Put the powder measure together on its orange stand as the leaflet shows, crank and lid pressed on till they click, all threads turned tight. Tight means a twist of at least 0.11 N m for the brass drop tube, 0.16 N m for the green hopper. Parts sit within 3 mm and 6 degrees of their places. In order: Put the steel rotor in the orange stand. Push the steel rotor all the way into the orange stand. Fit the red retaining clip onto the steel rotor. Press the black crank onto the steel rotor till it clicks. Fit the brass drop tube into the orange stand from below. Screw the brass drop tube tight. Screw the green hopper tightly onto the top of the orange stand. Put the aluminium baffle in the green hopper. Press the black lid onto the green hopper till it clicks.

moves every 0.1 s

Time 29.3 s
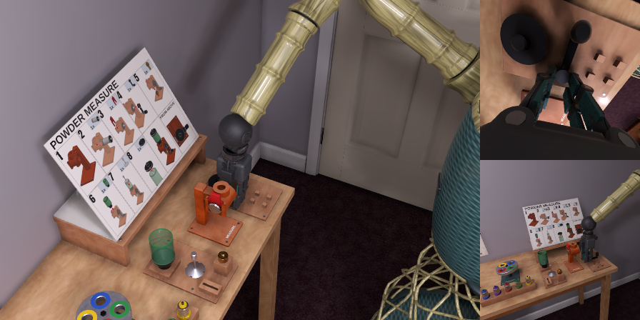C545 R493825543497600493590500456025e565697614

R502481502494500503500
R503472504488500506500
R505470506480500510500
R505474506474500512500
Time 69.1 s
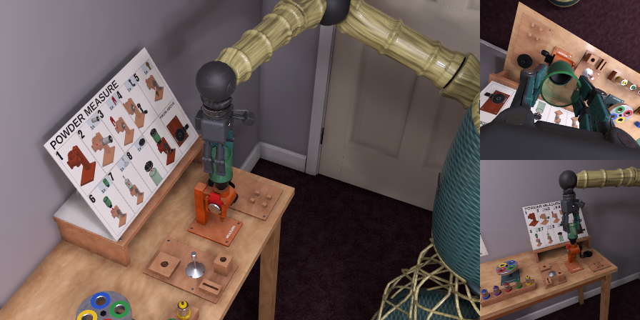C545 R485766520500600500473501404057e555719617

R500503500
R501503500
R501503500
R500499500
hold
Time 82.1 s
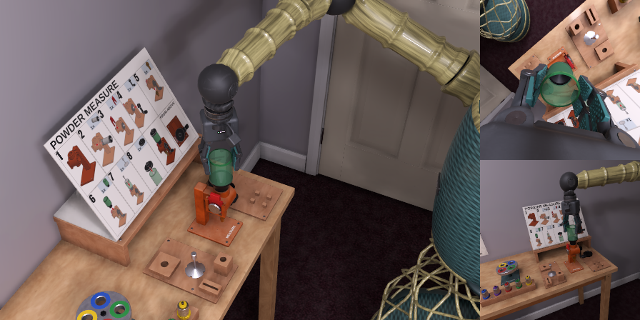C545 R486768520500600500402500482057e559710616

R500500500500515500500
R500500500500515500500
R500500500500511500500
R500500500500507500500
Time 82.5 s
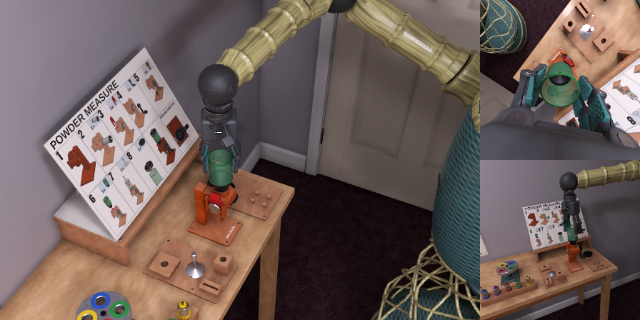C545 R486768520500600500400500501057e559708615

R500500500500505500500
hold
R500499500500503500500
hold
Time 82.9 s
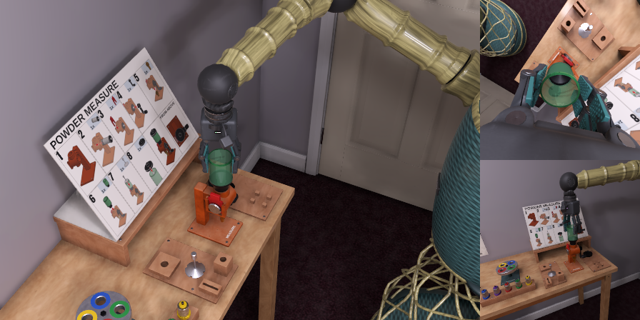C545 R486768520500600500400500505056e559708615

hold
R500500500500502500519
hold
hold
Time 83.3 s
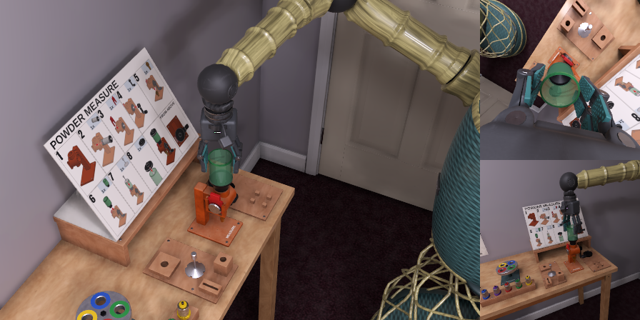C545 R486768520500600500400500506072e559708615

hold
R500499497
R499498487
R498498475
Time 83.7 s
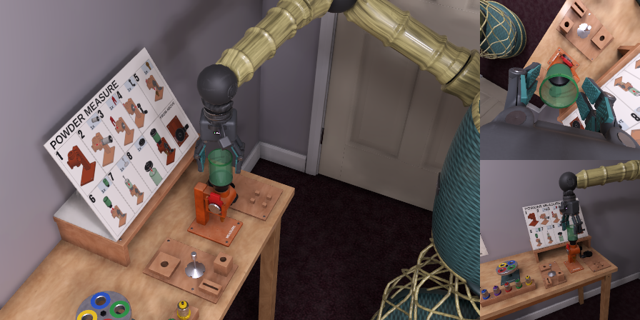C545 R485768518500600500400500507076e559708613

R498499464502498501500
R497501460503495501500
R495507461508486502500
R494514466513477504484
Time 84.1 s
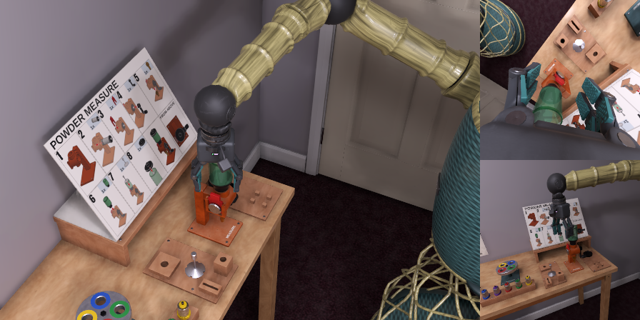C545 R484769502499600506400499496076e554707596

R494518472515473505500
R494520478515472505500
R492522482514471506500
R490525485513471506484
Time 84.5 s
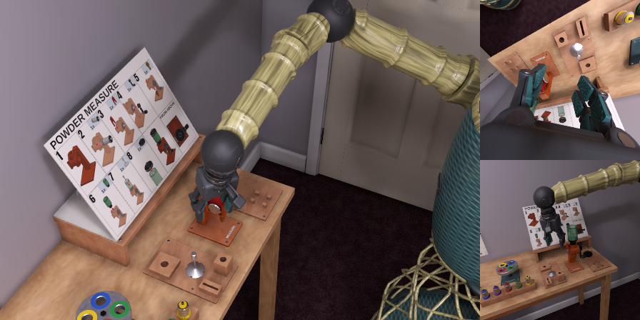C545 R481778491485596525411497455060e551708579

R488528488511472506500
R486531491508472506500
R484532495505473506500
R484531498504475505500
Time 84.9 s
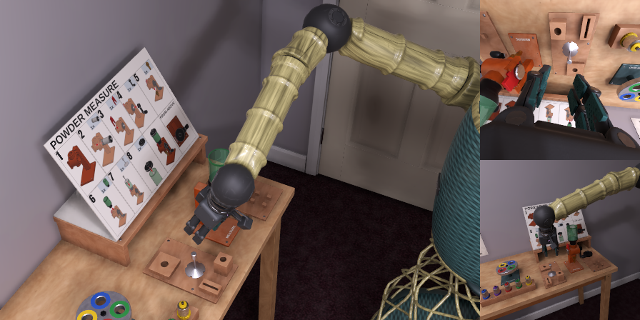C545 R474791487465590527438499422044e549712575

R488524499503481504500
R493516499501487503500
R497508499500493502500
hold
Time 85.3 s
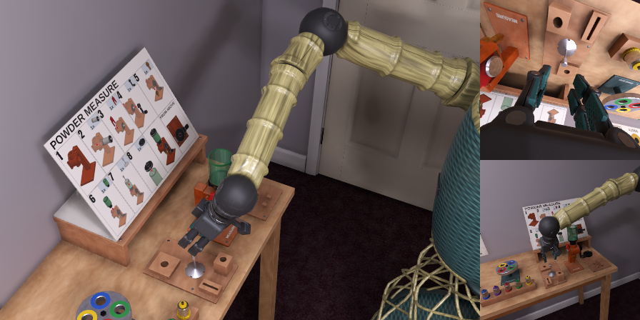C545 R471799486457588521456500410044e548715577

hold
hold
R497505501503500505484
R495512502505500511500
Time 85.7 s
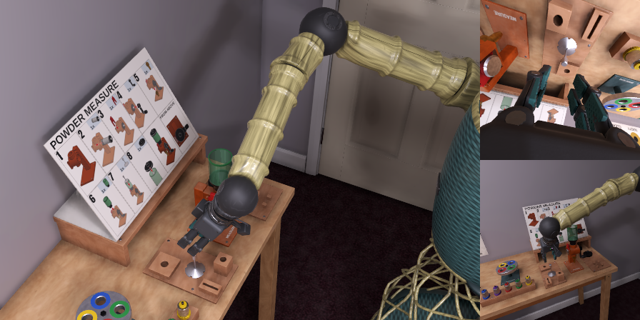C545 R470800487454586522456500410043e548715577

R495516501506500513500
R494517501506500512500
R495516501504500507500
R497514501502500503500
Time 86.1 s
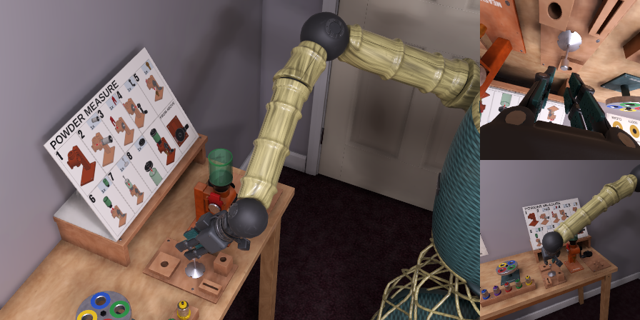C545 R467807487441575529456500410028e548715571

R499508501
R500502500
hold
hold
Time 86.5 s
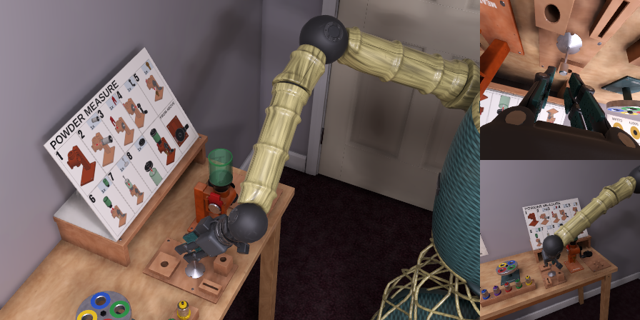C545 R467809487440575529456500410028e547716570

R500500500500500500480
hold
hold
hold
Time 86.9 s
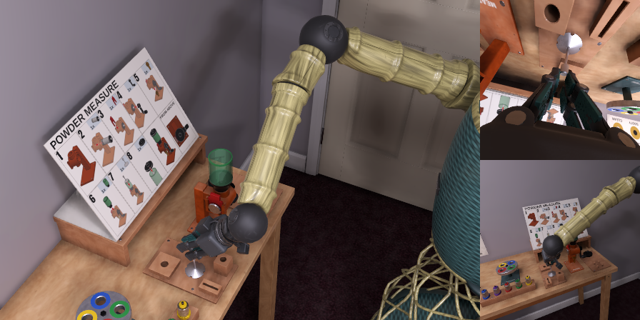C545 R467809487440575529456500410013e547716570

R500498500
R500487500500500500495
R501473501
R501460501
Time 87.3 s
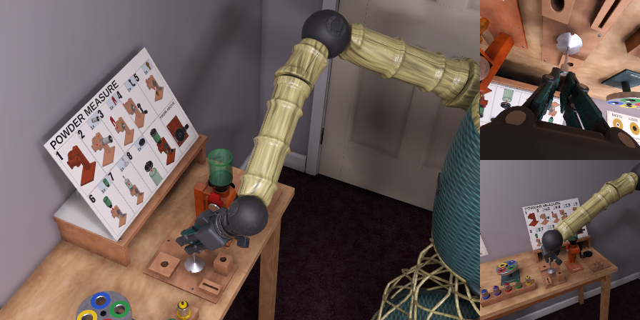C545 R467801488440575529456500410013e548712571

R501452501
R504448502
R508447505
R512448509e515475517
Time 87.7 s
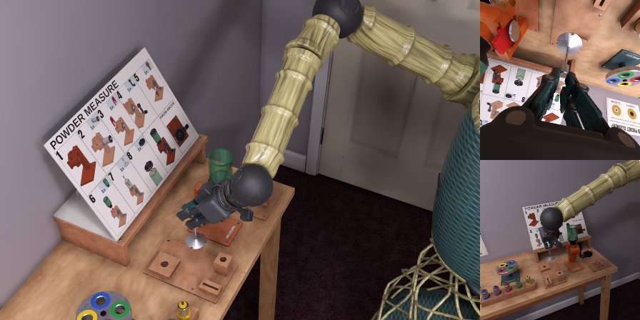C545 R470778489440575529456500410013e554701575

R516449512
R518450513
R521450513
R522451514
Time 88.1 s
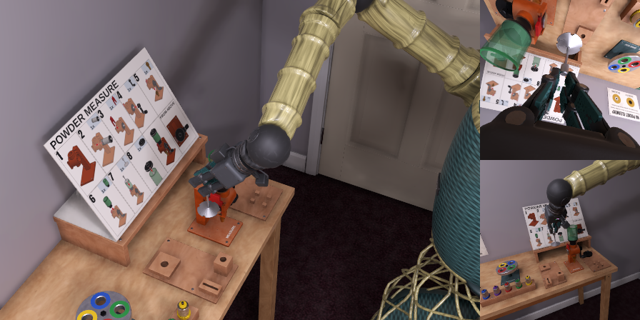C545 R478756495440575529456500410013e563689583

R522452516
R522460520
R521469523
R517483523
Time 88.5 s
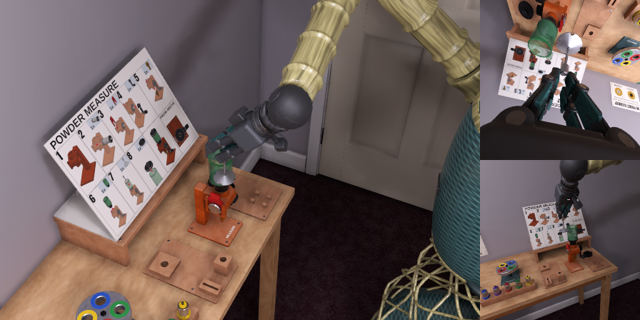C545 R488740504440574529456499410013e572679593

R512493519
R506499511
R502500503
R500500500
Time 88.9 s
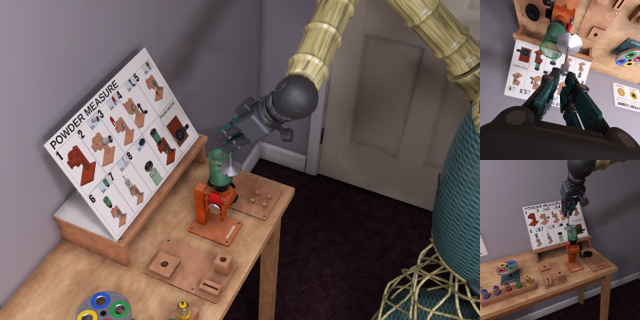C545 R490739508440575529456500410013e575678599

R500500500
hold
hold
hold
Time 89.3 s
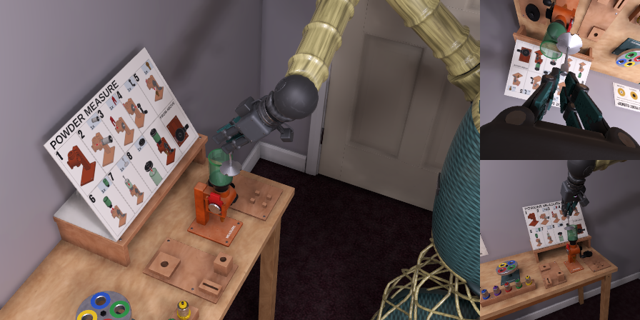C545 R490739508440575529456500410013e575677599

R496499509499500500500
R492499518
R490499523
R490500522499500501500
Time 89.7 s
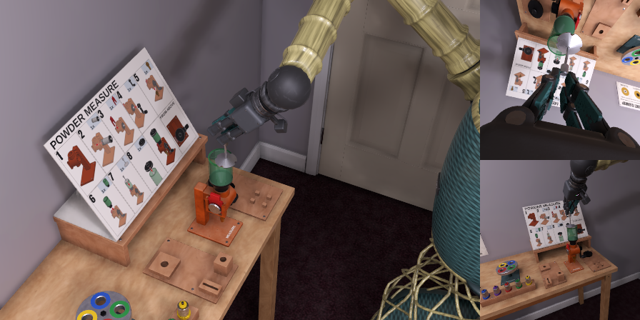C545 R487739516440575528456499410013e576679604

R491501519
R493503515
R496506509
R499507502
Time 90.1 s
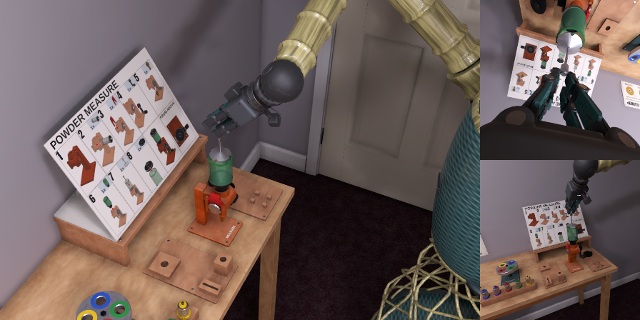C545 R484741521440575528456498410013e577680609

R501505499e497505502
R501502499e497504502
Re499501501
hold
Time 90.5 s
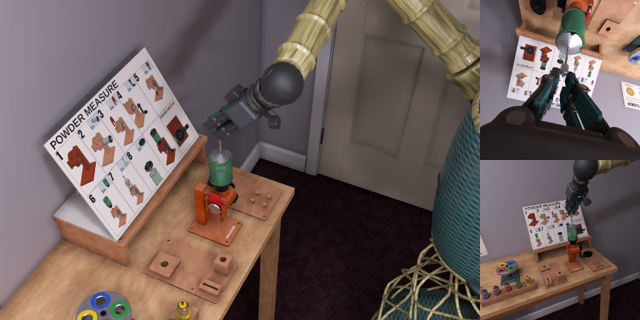C545 R484742521440575528456498410013e576682610

hold
hold
hold
R500510500
R500520499
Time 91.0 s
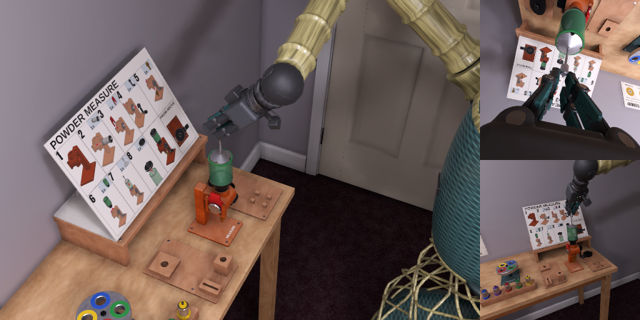C545 R484743521440575528456498410013e575682610

R499525499500500499500
R499525500
R500524500
R500522500
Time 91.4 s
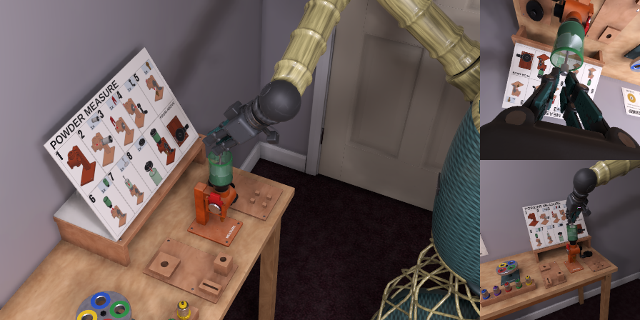C545 R484755521440575528456498410013e572686610

R500517500
R500512500
R501506500
hold
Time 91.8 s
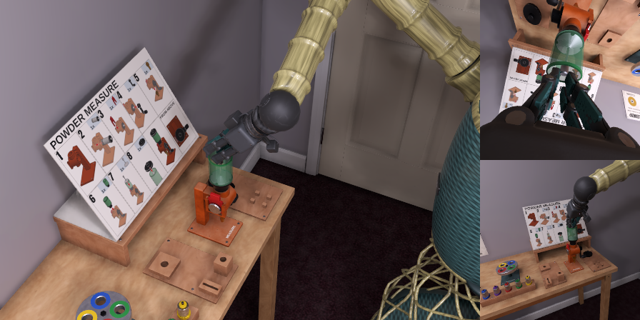C545 R484760521440575528456498410013e571687609

hold
hold
R500500500500500500510
R500500500500500500506
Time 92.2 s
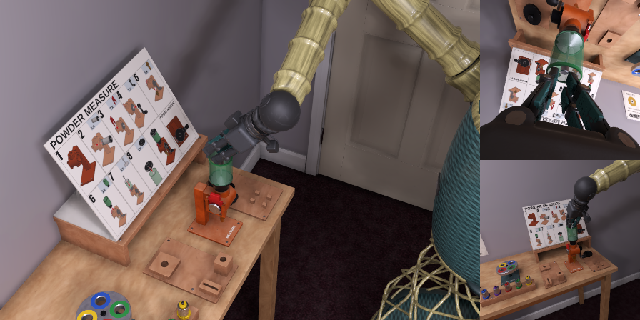C545 R484760521440575528456498410023e571687610

hold
hold
R500493500
R500482500
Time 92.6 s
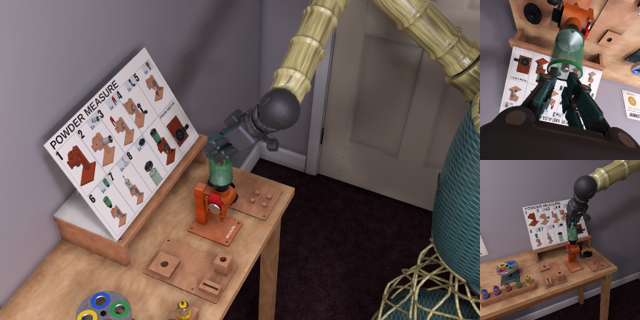C545 R484758521440575528456498410019e571687610

R503475507499500498500
R507477519497500494500
R511486533495499489531e512507537
R513500543493499485500e511517546
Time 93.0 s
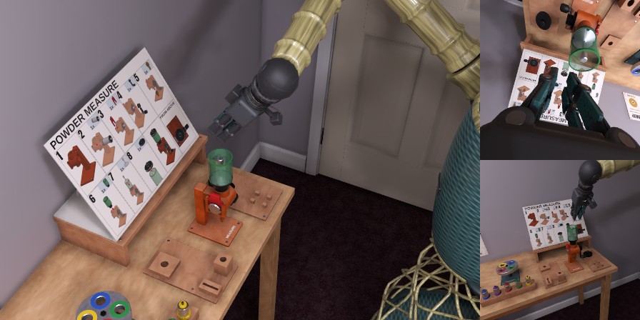C545 R488750532450583523457499410023e576686619

R510517545492500482500e507525545
R504531540492500481500e499533538
R498541533492500481500
R495546529492500481500
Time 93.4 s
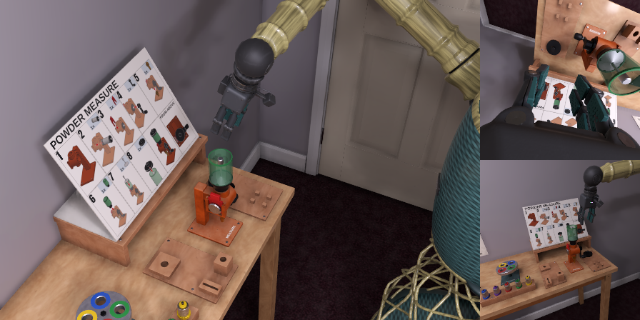C545 R489765548475596511456499410050e576700636

R495547525492500482500
R495548522493500485500
R496550517494500489500
R496551512496500492500
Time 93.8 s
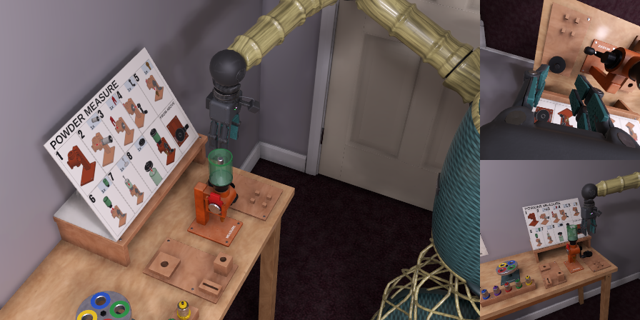C545 R487786557496600501456499410050e572716643

R497550507498500495500
R498547504499500497500
R499538502
R499527501
